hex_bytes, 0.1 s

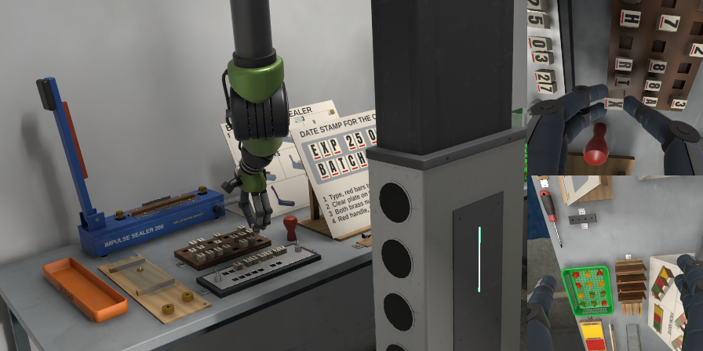R 462 244 1893, 0 100 0, -57 0 82, 126, tips 0 -75 146, 12 74 147, -12 74 147. L -69 544 1461, 0 100 0, -57 0 82, 15, tips 0 16 145, 12 -16 146, -12 -16 147. Base. Camera 605, -2 28 96, 100 9 0

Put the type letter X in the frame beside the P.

8008008008008008000008008008008008008008008008008CB7747FC800800800FEF800800800800800800800800800800800800
